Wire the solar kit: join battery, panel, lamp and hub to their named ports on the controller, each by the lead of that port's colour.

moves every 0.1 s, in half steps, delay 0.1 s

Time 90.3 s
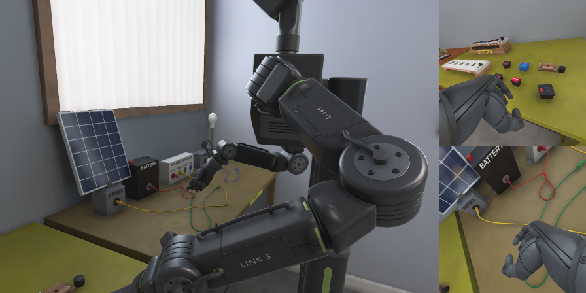C512 R474586478445543428467568566012t514522590i514557591m505537562r492534555l482532550e578566512 L460599345485589543594500534012t514478590i514443592m505464563r492466555l482467550e554526332

hold
B500498499
B501493497
B502486493
B503479488
B503471484
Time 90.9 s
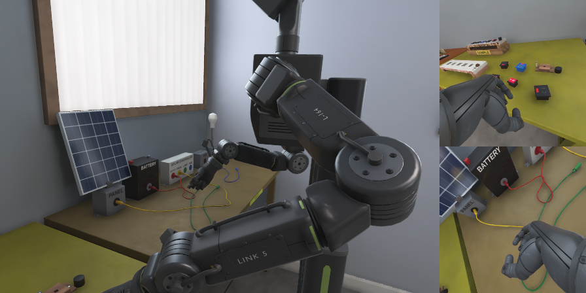C512 R475586482444543429468568566012t514522590i514557591m505537562r492534555l482532550e579566515 L459599349486589543595499532012t514478590i514443592m505464563r492466555l482467550e554526334

B504463481
B505457477
B505451474
B505445471
B506440468
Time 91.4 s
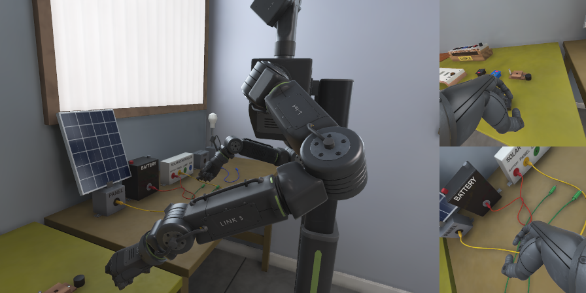C512 R480586506439543433473568568012t514522590i514557591m505537562r492534555l482532550e586566532 L455599375489589544597500526012t514478590i514443592m505464563r492466555l482467550e548526354

B507436465
B507432463
B507428462
B507426461
B507424460
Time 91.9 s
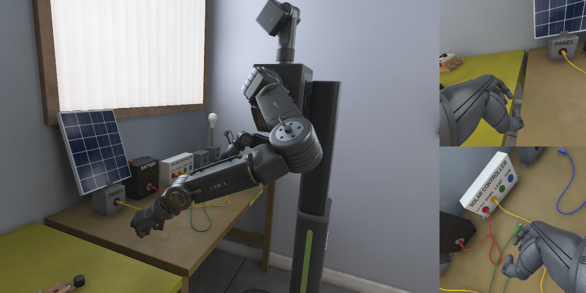C512 R496586553431543442483568571012t514522590i514557591m505537562r492534555l482532550e603566561 L453599427495589545599499512012t514478590i514443592m505464563r492466555l482467550e543526389

B507423459
B507423459
B507424459
B506426460
B506428462
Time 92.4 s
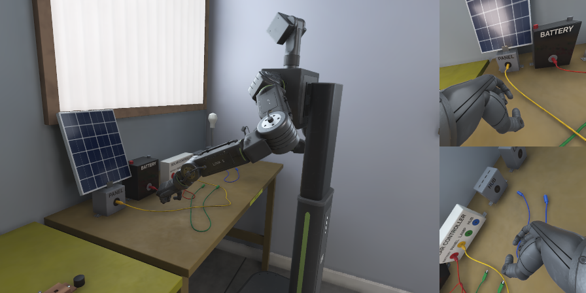C512 R519586600423543452493568573012t514522590i514557591m505537562r492534555l482532550e626566592 L458599481502589545600499498012t514478590i514443592m505464563r492466555l482467550e542526431

B506431464
B507435465
B506440467
B506445470
B505450474
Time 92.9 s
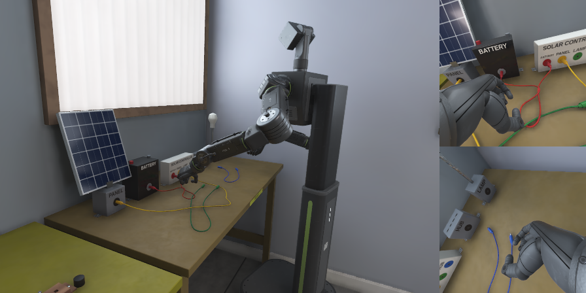C512 R545586637418543462502568573012t514522590i514557591m505537562r492534555l482532550e650566616 L470598527507589545599500485012t514478590i514443592m505464563r492466555l482467550e546526467

B505456477
B504463480
B504470483
B503477488
B502484492
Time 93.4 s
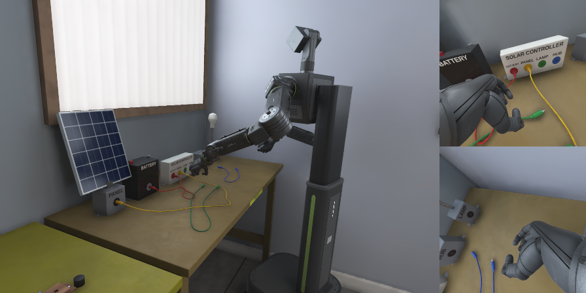C512 R561586656415543468507568573012t514522590i514557591m505537562r492534555l482532550e667566630 L479598551510589544598500478012t514478590i514443592m505464563r492466555l482467550e551526489

hold
hold
hold
hold
hold
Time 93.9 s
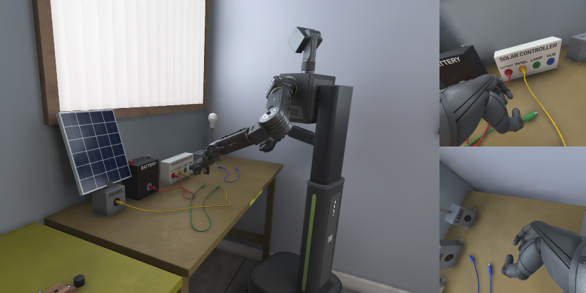C512 R564586659415543470508568573012t514522590i514557591m505537562r492534555l482532550e670566632 L480599556511589544597500477012t514478590i514443592m505464563r492466555l482467550e553526493

hold
hold
hold
hold
E504500
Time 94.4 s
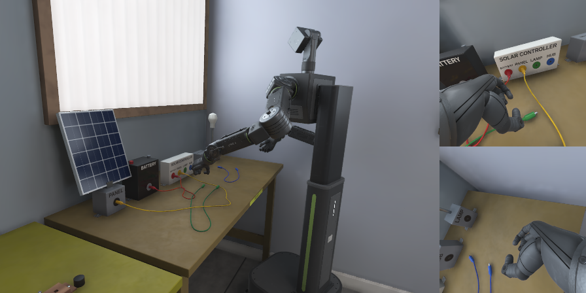C512 R564586660415543470508568573012t514522590i514557591m505537562r492534555l482532550e670566632 L480599556511589544597500477012t514478590i514443592m505464563r492466555l482467550e552526493

E522500
E548500
E567500
E566500
hold
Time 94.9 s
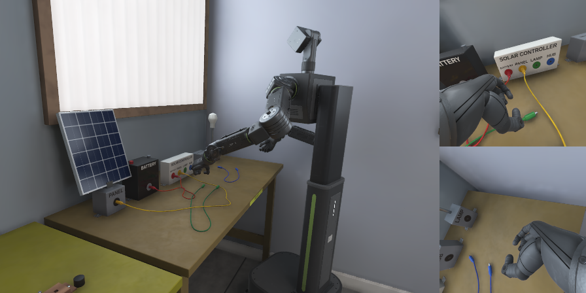C512 R564586660415543470508568573012t514522590i514557591m505537562r492534555l482532550e670566632 L480599556511589544597500477012t514478590i514443592m505464563r492466555l482467550e553526493

hold
hold
hold
hold
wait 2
L501520499e504518507
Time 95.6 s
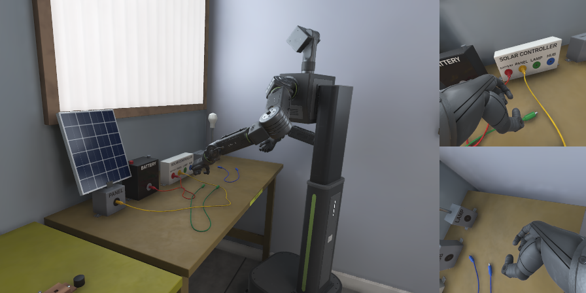C512 R564586660415543470508568573012t514522590i514557591m505537562r492534555l482532550e670566632 L480599556511589544597500477012t514478590i514443592m505464563r492466555l482467550e552526493

L501542496e507534515
L501560493e502538518
L501560493499500501500e495528517
L503542494e492516512
Le496506504
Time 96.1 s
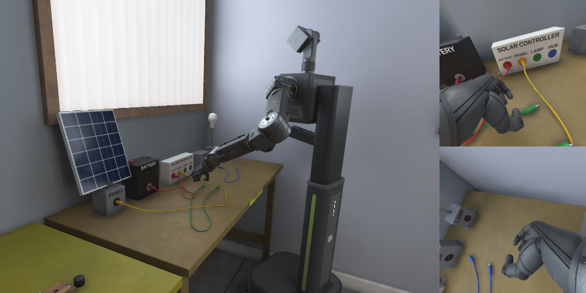C512 R564586660415543470508568573012t514522590i514557591m505537562r492534555l482532550e670566632 L480608555511589544597500477012t514478590i514443592m505464563r492466555l482467550e553531496

hold
hold
hold
hold
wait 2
L503512517
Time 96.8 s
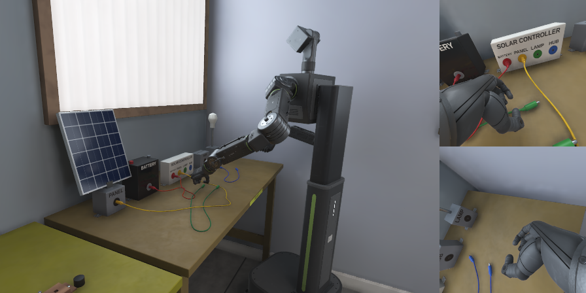C512 R564586660415543470508568573012t514522590i514557591m505537562r492534555l482532550e670566632 L480609555510589544597500477012t514478590i514443592m505464563r492466555l482467550e552532496

L508524532
L511536541
L511540538501500501500t500498500i500503500
L508542527t500495500i500505500
L505536515
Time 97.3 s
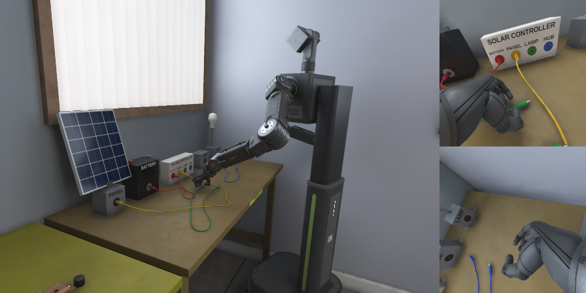C512 R564586660415543470508568573012t514522590i514557591m505537562r492534555l482532550e670566632 L482615560510589544597500477011t514478590i514445592m505464563r492466555l482467550e553538500

L503524506i500505500
Lt500498500i500504500
hold
Lt499498501i500502500
Lt500502501i500501500
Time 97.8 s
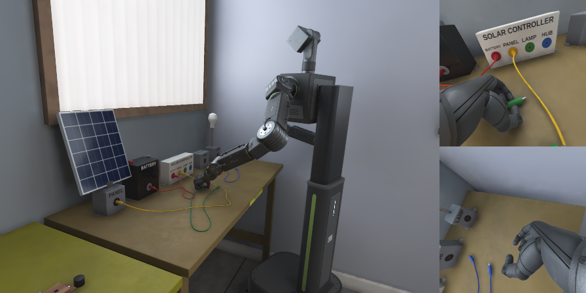C512 R565586660415543470508568573012t514522590i514557591m505537562r492534555l482532550e670566632 L482619562509589544597501477004t515473590i515450591m505464562r492466555l482467550e552540502

Lt500493497i501508496m500500499r500500499l500500499
Lt501485493i503515491m500500497r500500497l500500498
Lt502480489i504519487
Lm500500497l501500498
L501504501i504517489m500500497r500500498l501499498
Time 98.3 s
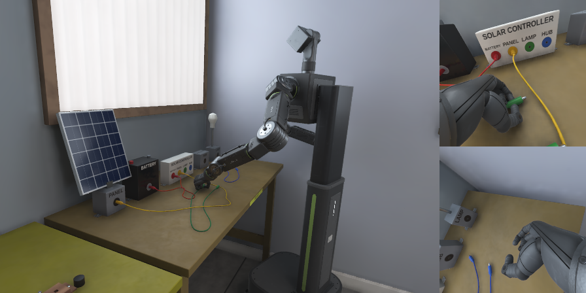C512 R565586660415543470508568573012t514522590i514557591m505537562r492534555l482532550e670566632 L482619562510589544597501477001t515472589i516453590m505464560r492466553l482467548e552540502

Li503516490r500500498
Lt501483491i503515490m500500497r500500498l500500498
Lt501485492i503514491r500500498l500500498
Lt501486493i503513492m500500497r500500498
L500494503500496497500t501488495i502512494r500500498l500499498
L503474503501490496500t501489495i502511494m500500498r500499498
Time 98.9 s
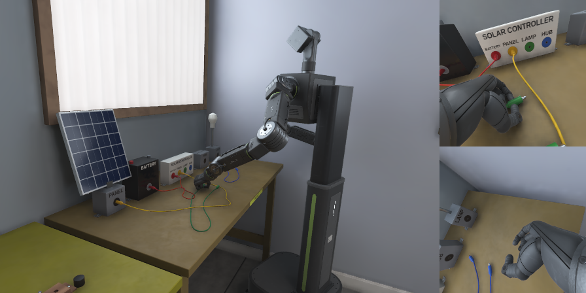C512 R565586660415543470508568573012t514522590i514557591m505537562r492534555l482532550e670566632 L482619562510589544597501477000t515471589i516453590m505464556r492466550l482467545e552540502

L502454504501480496500m500499498
L500436506501474496500t501493497i501507496l500499499
L500440511500466494500t500497499i500503498r499499499
L496454521500462492500i500504498
L492472529501456490500t501495498i501505497
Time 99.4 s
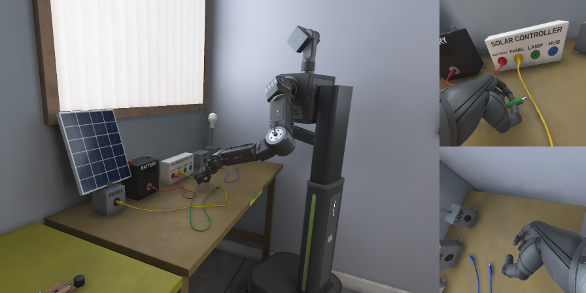C512 R564586660415543470508568573012t514522590i514557591m505537562r492534555l482532550e670566632 L482612563508589546599498488002t515472590i516453591m505463553r492465548l482465543e563546505

L488484536501454490500t501493497i501507496r500499499
L488490539503454491500t501492496i501508495
L490492543503454491500t501490496i501509495
L490494543501454490500t501489495i502510495e514552593
L490494543501454490500t501492497i501508497e502540582
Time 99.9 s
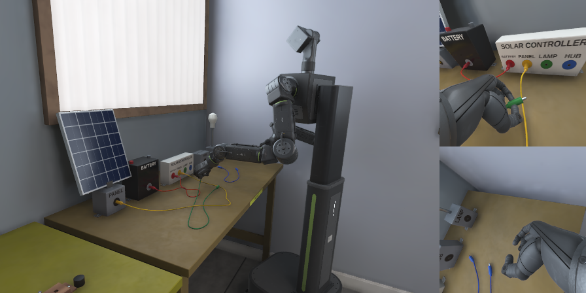C512 R564586660415543470508568573012t514522590i514557591m505537562r492534555l482532550e670566632 L479607570498588548597490522002t515472590i515453591m505463553r492464547l482465543e571560522

L490494543501454490500t502491496i502509495e491530568
L490494543500454492500t501493497i501507496e482524557
L490494543501454490500t501497499i501504498e476522554
L488494541501454490500e470518552
L490494540501454490500e466516550
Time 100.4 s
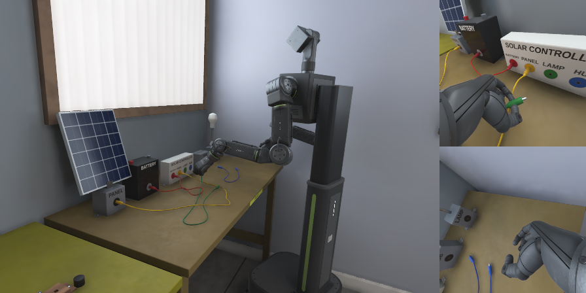C512 R564586660415543470508568573012t514522590i514557591m505537562r492534555l482532550e670566632 L477606578488588547584483552002t515472590i515452591m505463553r492464547l482465543e570567537

L490494540501454490500m500500501r500500501e460512548
L488496541501456490500l500500501e460512553
L481498540501456493500e471514583
L476506537501460493500e479512607
L467514535501464493500e476508610
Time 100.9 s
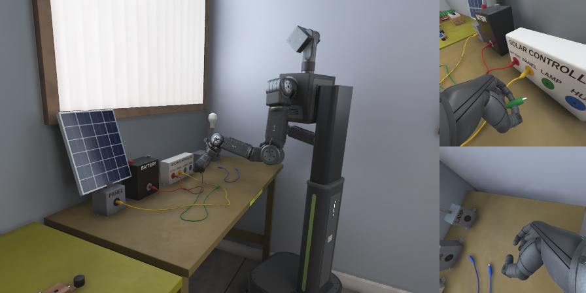C512 R564586660415543470508568573012t514522590i514557591m505537562r492534555l482532550e670566632 L474605586481588543563478574003t515473590i516452591m505463553r492464548l482465543e563570548

L465522531501470493500e469500591
L464526524500474494500t501494498i501505497r500500499
L471520516500482497500t501493497i501506496m500500499l500500499
L483512509500490497500i501507496
Lt501492496i501508495
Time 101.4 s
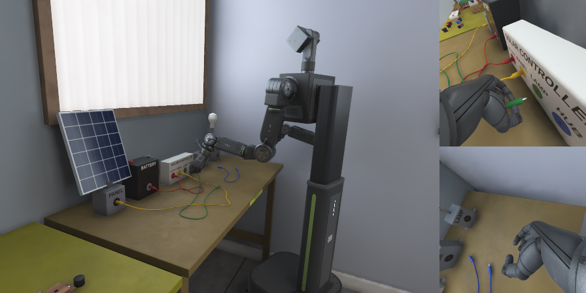C512 R564586660415543470508568573012t514522590i514557591m505537562r492534555l482532550e670566632 L466609593475589538542475587002t515472590i516452591m505463553r492464547l482465543e557570566

Lt501494497i501506497
Lt501496498i501504498
L501498499
hold
hold
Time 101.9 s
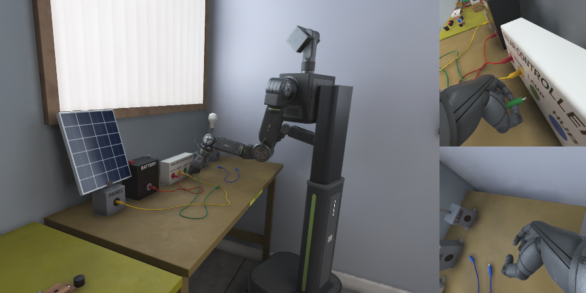C512 R564586660415543469508568573012t514522590i514557591m505537562r492534555l482532550e670566632 L465610593475589537540474588003t515473590i516452591m505463553r492464547l481465543e556570567

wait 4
L501500496
hold
hold
hold
L501498499
hold
hold
L496498502501496501500
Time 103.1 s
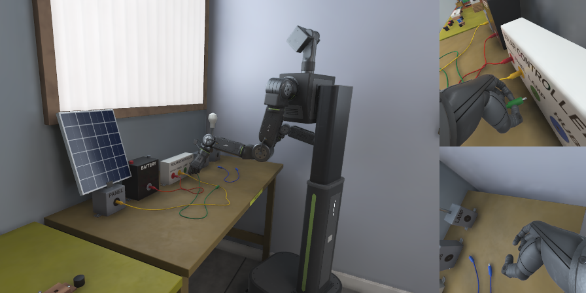C512 R564586660415543469508568573012t514522590i514557591m505537562r492534555l482532550e670566632 L465610593475589537540474588003t515473590i516452591m505463553r492464547l481465543e555570567

L489498506501492501500
L485498507501490501500
L485498507500490500500
L487498505
L490498505499496501500
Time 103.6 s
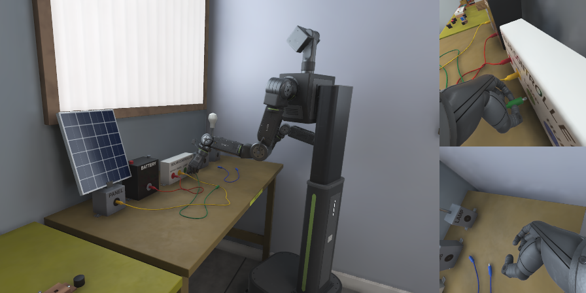C512 R564586660415543469508568573012t514522590i514557591m505537562r492534555l482532550e670566632 L462610594473589536535474590003t515473590i516452591m505463553r492464547l481465543e553569569

L490496505
L490498505
hold
hold
Lt502494498i501506497
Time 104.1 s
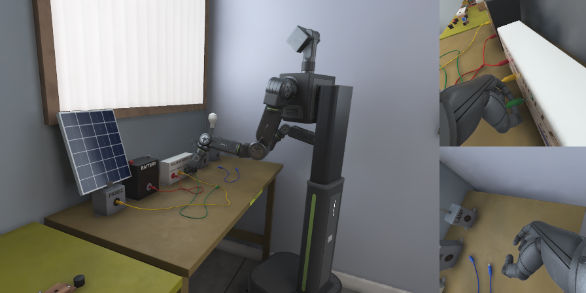C512 R564586660415543469508568573012t514522590i514557591m505537562r492534555l482532550e670566632 L460610595472589536535475590003t515473590i516452591m505463553r492464547l481465543e551569571

Lt502492497i501508496
Lt501490496i502509495
Lt501489495i502510494
Lt502488495i502511494
hold
Lt502489495
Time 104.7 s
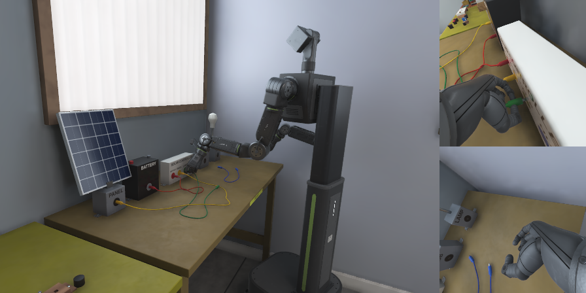C512 R564586660415543469508568573012t514522590i514557591m505537562r492534555l482532550e670566632 L460610595472589536535475590001t514472590i517453591m505463553r492464547l481465543e551569571

Lt502491496i502509495
L500498500
hold
Lt503486493i502514492m500500501
L501498501t504480489i503519487
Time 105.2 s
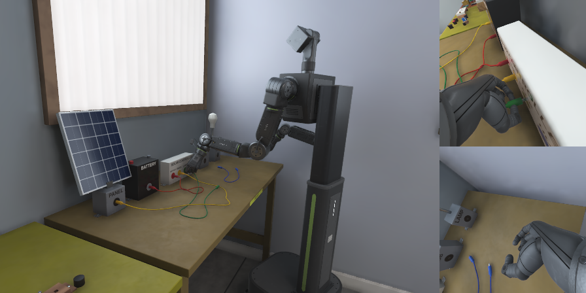C512 R564586660415543470508568573012t514522590i514557591m505537562r492534555l482532550e670566632 L460610595472589536535475590002t514472590i517453591m505463553r492464547l481465543e551569571

L502498504t504480488i503519486
L497498506
L495498509t504479487m500500499
L490498510
L489498512
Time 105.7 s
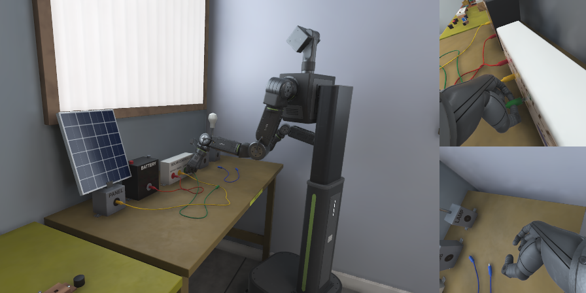C512 R564586660415543470508568573012t514522590i514557591m505537562r492534555l482532550e670566632 L460610595472589536534475590001t513471590i516453591m505463553r492464547l481465543e551569571

L485498513
L485498516
L483498517
L483498517
hold
